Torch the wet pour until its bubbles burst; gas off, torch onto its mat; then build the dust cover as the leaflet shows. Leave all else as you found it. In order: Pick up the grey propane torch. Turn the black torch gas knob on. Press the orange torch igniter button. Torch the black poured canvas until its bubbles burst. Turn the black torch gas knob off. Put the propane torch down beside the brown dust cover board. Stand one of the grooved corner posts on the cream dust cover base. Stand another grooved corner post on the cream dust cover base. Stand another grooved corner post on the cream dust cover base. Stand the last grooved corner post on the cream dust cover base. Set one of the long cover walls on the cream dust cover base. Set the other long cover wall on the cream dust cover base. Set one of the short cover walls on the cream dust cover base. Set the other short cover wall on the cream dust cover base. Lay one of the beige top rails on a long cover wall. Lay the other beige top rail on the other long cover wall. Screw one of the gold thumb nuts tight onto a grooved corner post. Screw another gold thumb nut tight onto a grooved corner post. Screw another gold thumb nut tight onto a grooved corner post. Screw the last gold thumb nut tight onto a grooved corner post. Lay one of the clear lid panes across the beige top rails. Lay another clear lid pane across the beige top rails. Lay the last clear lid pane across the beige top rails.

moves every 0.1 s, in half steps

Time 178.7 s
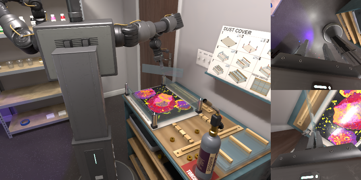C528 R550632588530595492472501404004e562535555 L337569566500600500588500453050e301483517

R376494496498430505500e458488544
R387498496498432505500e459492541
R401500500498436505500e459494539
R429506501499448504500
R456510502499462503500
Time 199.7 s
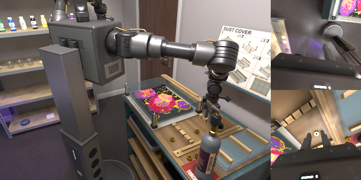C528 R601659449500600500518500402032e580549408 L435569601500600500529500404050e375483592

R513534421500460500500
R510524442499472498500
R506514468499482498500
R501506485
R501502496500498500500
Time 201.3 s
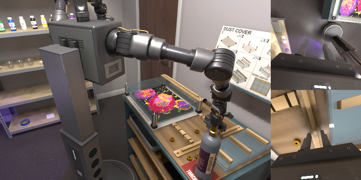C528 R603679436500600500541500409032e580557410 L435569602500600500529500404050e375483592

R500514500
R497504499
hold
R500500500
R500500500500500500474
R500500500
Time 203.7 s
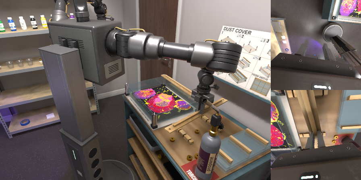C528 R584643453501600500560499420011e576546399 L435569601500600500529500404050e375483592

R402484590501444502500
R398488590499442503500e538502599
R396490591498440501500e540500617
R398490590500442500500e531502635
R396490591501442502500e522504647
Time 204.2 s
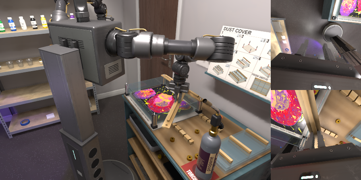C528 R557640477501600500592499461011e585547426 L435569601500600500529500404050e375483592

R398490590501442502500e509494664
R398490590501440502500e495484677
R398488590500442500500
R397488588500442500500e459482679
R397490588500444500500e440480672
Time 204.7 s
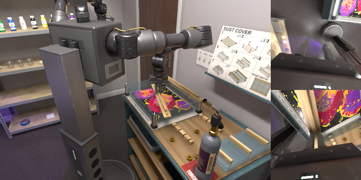C528 R530637500501600500599499514011e581544473 L435569602500600500529500404050e375483592

R400500578500450500500e431492650
R403510569501460502500e427508626 Le498502501
R408522552501474502500
R415532537501484502500
R430532524
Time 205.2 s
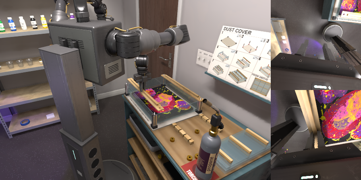C528 R506643515500600500591500541011e562547505 L435569602500600500529500404050e375483592

R448530514
R471518508
R489508504500500500500
hold
R499498498
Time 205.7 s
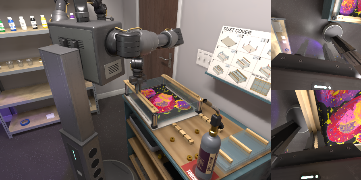C528 R500646517500600500591500541011e555552511 L435569602500600500529500404050e375483592

hold
hold
R500500500
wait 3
R500502500
R500506500
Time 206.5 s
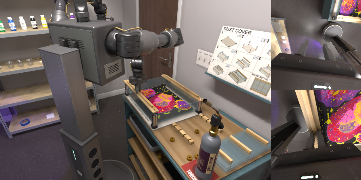C528 R500646517500600500591500541011e555552511 L435569602500600500529500404050e375483592

R500510500
R500510500
R500508500
R500506500
R499504498
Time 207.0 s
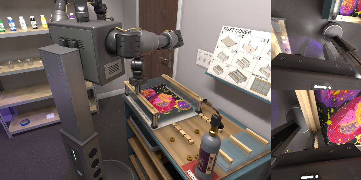C528 R500649517500600500591500541011e555555511 L435569602500600500529500404050e375483592

hold
hold
R500498500
R500500500
R500506500
R500512500
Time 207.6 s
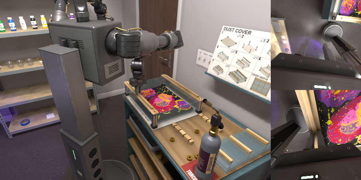C528 R500650517500600500591500541011e555555511 L435569602500600500529500404050e375483592

R500516500
R500516500500500500517
R500512500
hold
hold
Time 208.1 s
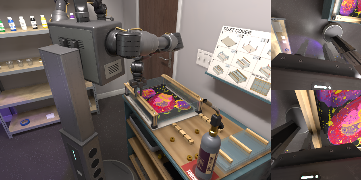C528 R500653517500600500591500541028e555558510 L435569602500600500529500404050e375483592

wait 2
R500496500
R501490497
R501476496500502500500
R503462490499506498500
R511452475495514498500e506446504
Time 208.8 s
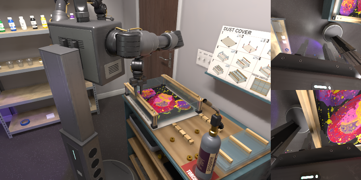C528 R501648516500600500592500539028e555554511 L435569602500600500529500404050e375483592

R525450456492524496500e514430497
R548464437489534498500e536438471
R571482423487542498500
R596496421485544499500
R611504424485540499518
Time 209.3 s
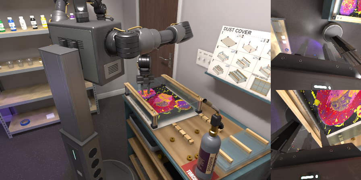C528 R515641500501599489600500509028e567543498 L435569602500600500529500404050e375483592

R612510426487536500500
R604512422487534500500
R590518412489532499500
R576524400492526501500
R568530390492524501500
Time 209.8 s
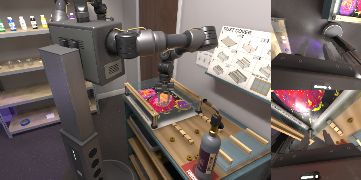C528 R541645478495598480598500479046e584544460 L435569602500600500529500404050e375483592

R562532386492522501500
R562532384492522501500e500524350
R560532384494522502500
R560532384494522502500e476514356
R560532384492520503500e471510377
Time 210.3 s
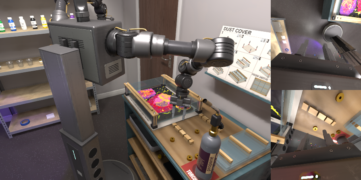C528 R558654447488596475591501459046e584549420 L435569601500600500529500404050e375483592

R560532384492520503500e466508395
R559534387494522502500e465506410
R556534392494520502500
R551536402494516502500
R540534425496510501500
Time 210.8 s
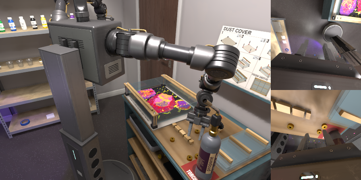C528 R573663418481594472583500444046e576551400 L435569601500600500529500404050e375483592

R528528446
R516516471499502498500
R506508487
hold
R500500500
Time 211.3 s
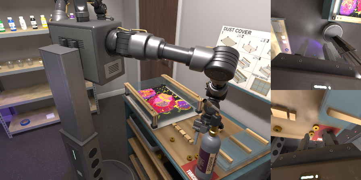C528 R577667410480594472581500441046e575551399 L435569602500600500529500404050e375483592

hold
hold
R500500500
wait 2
R499506498
R496518495
R492536490
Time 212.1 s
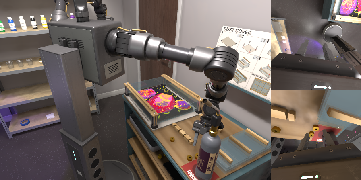C528 R577670409480594472581500441046e576552399 L435569602500600500529500404050e375483592

R489552485
R490554482e503530516
R491546486e499530509
R493528492
R496514495
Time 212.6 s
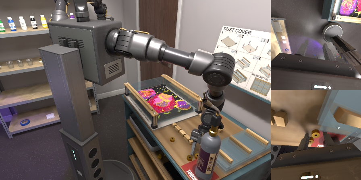C528 R575681406480594472581500441046e577559403 L435569601500600500529500404050e375483592

hold
hold
R500500500500500500471
hold
hold
hold
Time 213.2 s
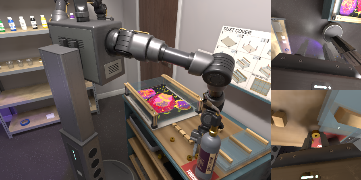C528 R575681406480594472581500442026e577559403 L435569602500600500529500404050e375483592

hold
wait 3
R498498501
R499494503
R495480510500494500500
R490464520500488500500
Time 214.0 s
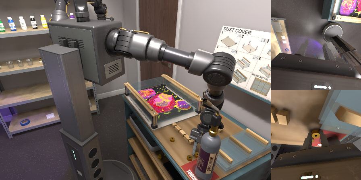C528 R574679407481594471583500444026e576558403 L435569601500600500529500404050e375483592

R479442539500474500500
R468426560500464500500
R459418579500456500500
R455418591499456503500
R450424602499462503500
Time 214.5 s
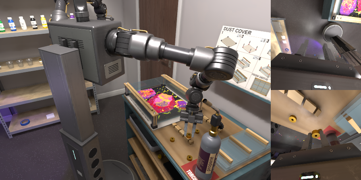C528 R565659426492594467597500475026e577553403 L435569601500600500529500404050e375483592

R448432607498470501500e536500593
R446440609498478501500e542484629
R447446605498484501500e538466650
R456454587498488501500e523466636
R466464567498490501500e511468608
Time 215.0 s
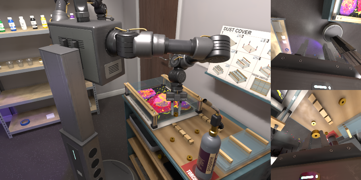C528 R552645451498594466600499492026e586548434 L435569602500600500529500404050e375483592

R477480539e504476568
R489490518e501488534
hold
hold
hold
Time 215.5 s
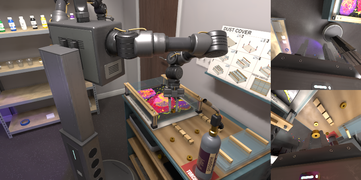C528 R550643455498594466600500493026e586545443 L435569601500600500529500404050e375483592

R499500503500498500500
hold
B500500499
B500500493
R501500497 B500500480
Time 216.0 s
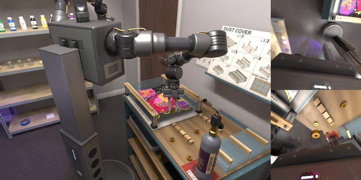C528 R549643454498594465600500493026e586545443 L437569602500600500528500404050e376483592

B500500466
B500500453
R501502496 L505498496 B500500443
B500500435
B500500430
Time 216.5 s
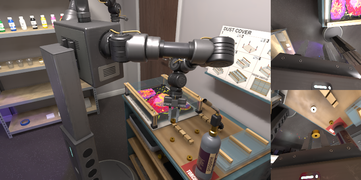C528 R544643429490594467596500472026e579546413 L465569597500600500507500400050e400483600

R499498498500502500500 L500500500 B500500427
B500500427
B500500431
B500500436
B500500445
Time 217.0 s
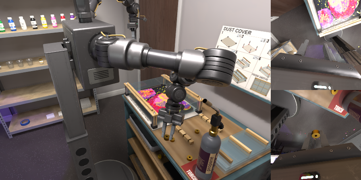C528 R531643400482594471585500448026e559545375 L498569583500600500481500402050e437483603

B500500455
R499498503 B500500468
R499498504 L497500503 B500500482
hold
R501498504500498500500 L496500506
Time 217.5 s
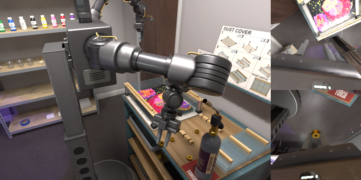C528 R525643392480594472580500441026e549545362 L507569577500600500473500404050e451483601

hold
L498500501
hold
hold
hold
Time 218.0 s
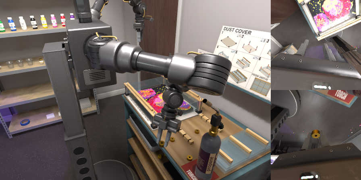C528 R525643392480594472581500441026e549545362 L507569577500600500473500404050e451483601

hold
hold
R499500504500498500500
R499504511500496500500
R500512532500486500500
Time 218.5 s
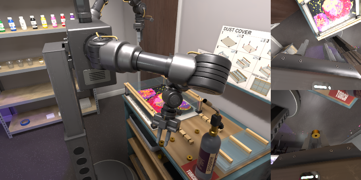C528 R525644394481594472582500443026e550546364 L507569577500600500473500404050e451483601

R500518557500474500500
R501520589500460500500e558514641
R502520611500448500500e557514679
R500510625500440500500e541504701
R500498631500436500500e519490705
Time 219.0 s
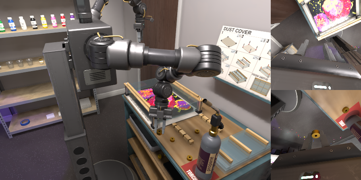C528 R525648420494594466599500484026e563550402 L507569577500600500473500404050e451484601

R501488633500434500500e499468701
R500486631500436500500e479458687
R498488625502442499500e465470658
R500494618502450499500e462484623
R501502595500464500500
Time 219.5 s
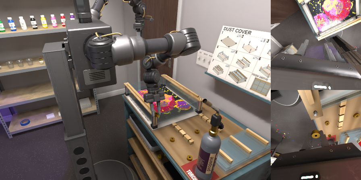C528 R525645453512594468594500535026e557543447 L507569577500600500473500404050e451483601

R501506565500480500500
R500508536503492501500
R501506515
R499502503500500500500
hold
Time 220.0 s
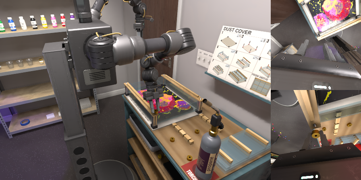C528 R525647460514594469591500541026e553544454 L507569577500600500473500404050e451483601

hold
R500500500
hold
hold
hold
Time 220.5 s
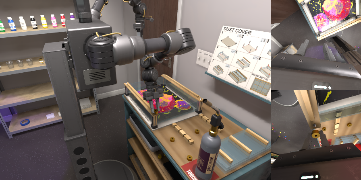C528 R525647460514594468591500541026e553544454 L507569577500600500473500404050e451483601

hold
R498500505
R496500512
R494500519500498500500
R494502521
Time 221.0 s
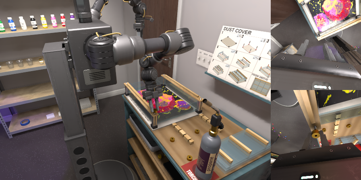C528 R525647462514594468591500541026e552544456 L507569577500600500473500404050e451483601

R496506514
R498508505
R500512500
R500512500
R500510500
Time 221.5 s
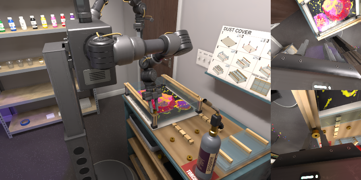C528 R524650464514594469591500541026e551546458 L507569577500600500473500404050e451483601

R500508500
hold
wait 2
R499500498500500500510
hold
hold
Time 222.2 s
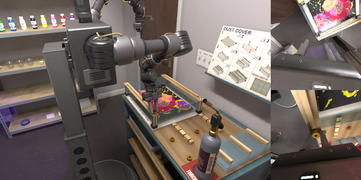C528 R524651464514594469591500541027e551547458 L507569577500600500473500404050e451483601

R500500500
hold
R499494503
R497488503
R498482505503494501500
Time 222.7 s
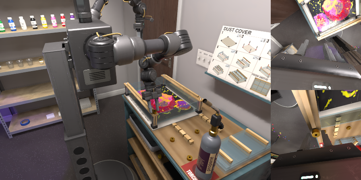C528 R524649464514594469591500542036e551546458 L507569577500600500473500404050e451483601

R498480507508482504500
R501486504513468506500
R502496499516454509500
R503502497517448513500
R503502497516446516500
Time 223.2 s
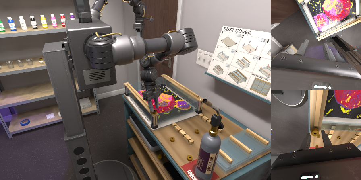C528 R524647465514598486570500571036e555543451 L507569577500600500473500404050e451483601

R501500497515446518500e527496432 Le500500500
R499500498513446519500
R499502496510448518500
R499504496508454516500
R499512496506470513500
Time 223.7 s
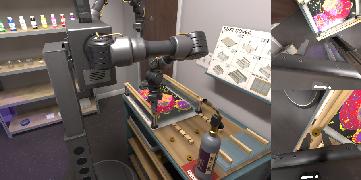C528 R524648464502600499532500595036e561544433 L507569577500600500473500404050e451483601

R499520498503486508500
R500520500
R499514503500498500480
hold
hold
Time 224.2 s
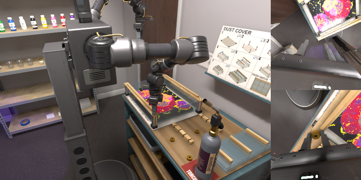C528 R524651464500600500528500596026e561548430 L507569577500600500473500404050e451483601

hold
hold
hold
hold
hold
R499500498500548500500
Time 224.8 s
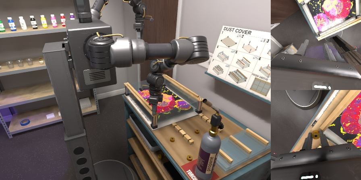C528 R524651464500600500532500595025e561548430 L507569577500600500473500404050e451483601

R499500498500594500500e502502495
R499500498500614500500
R500500500500616500500
R500500500498616501500
R500500500498616501500e501504497
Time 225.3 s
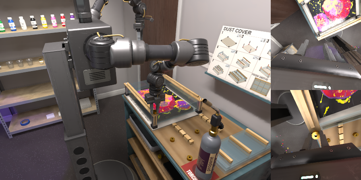C528 R524651464500600500598500521025e562550428 L507569577500600500473500404050e451483601

R499500498500618500500
R499500498500618500500
R499500498500616500500e499508496
R499500498498618501500
R500500500498618501500
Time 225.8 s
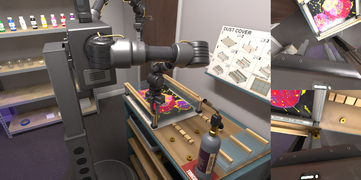C528 R524651464500600500566500425025e562552427 L507569577500600500473500404050e451483601

R500500500498616501500e498506501
R499500498500616500500
R499500498499618498500
R499500498498618501500e499506498
R500500500498616501500
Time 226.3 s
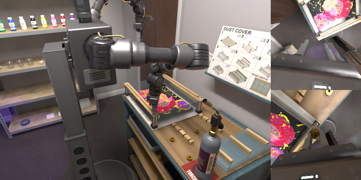C528 R524652464500600500466500406025e562554426 L507569577500600500473500404050e451483601

R500500500498616501500
R499500498500616500500e499504498
R499500498500618500500
R499500498500616500500
R500500500498618501500
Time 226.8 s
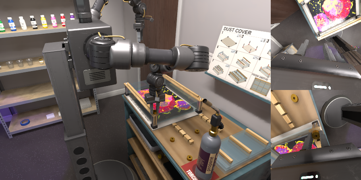C528 R524652464500600500401500484025e562556424 L507569577500600500473500404050e451483601

R500500500498608501510
R500500500500570500508
hold
hold
R499500498498492501500e502490506
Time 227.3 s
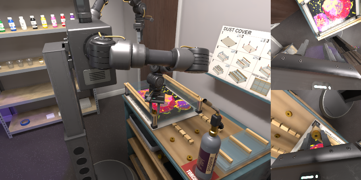C528 R524652464500600500403500525033e562557424 L507569577500600500473500404050e451483601

R500500500500452500500
R500498500500410500500
R500494500500388500500
R500490500500384500500e502482506
R500488500500384500500e504478505
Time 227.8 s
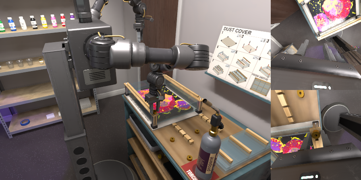C528 R524650464500600500418500443033e562554425 L507569577500600500473500404050e451483601

R500488500500384500500e500484506
R500492500500384500500e503488501
R500496500500384500500e500488506
R499500498500382500500
R500500500500384500500
